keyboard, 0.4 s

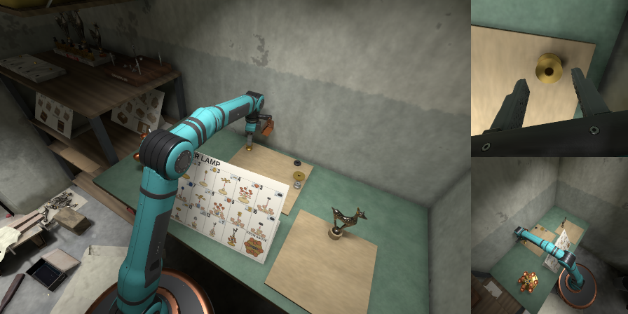R 95 735 940, 0 100 0, 18 0 98, 52. Camera 805, 2 67 74, 100 -2 0

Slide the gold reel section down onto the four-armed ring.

> a1 f9
